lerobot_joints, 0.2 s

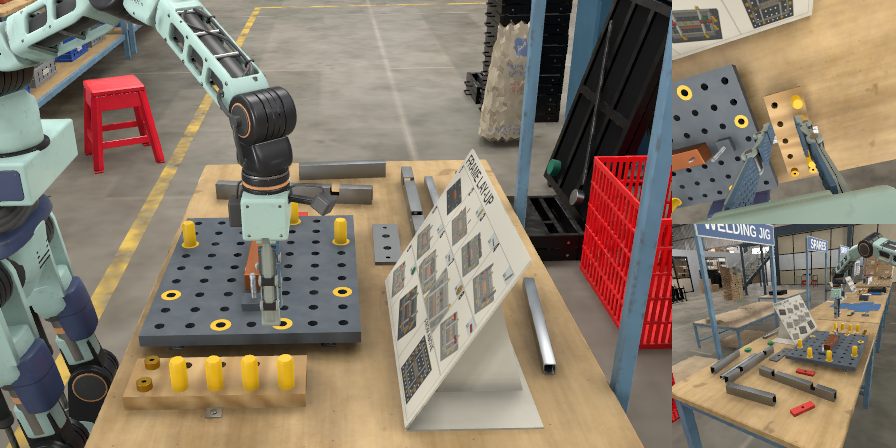R joints 24 61 -29 61 28 64 -51, 539 -390 964, -1 1 -100, 0 -100 -1, 37. Torso joints 452. Base. Camera 634 -1331 1523, 0 91 -42, 100 -1 -2
{"j1.pos": 23.6, "j2.pos": 61.3, "j3.pos": -28.5, "j4.pos": 61.2, "j5.pos": 27.7, "j6.pos": 64.4, "j7.pos": -51.1, "grip.pos": 27, "t1.pos": 451.6, "forward.pos": 0.0, "left.pos": 0.0, "turn_left.pos": 0.0}

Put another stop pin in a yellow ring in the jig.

{"j1.pos": 27.5, "j2.pos": 68.0, "j3.pos": -27.6, "j4.pos": 50.5, "j5.pos": 28.0, "j6.pos": 66.7, "j7.pos": -50.2, "grip.pos": 27, "t1.pos": 451.6, "forward.pos": -0.1, "left.pos": 0.2, "turn_left.pos": 0.0}
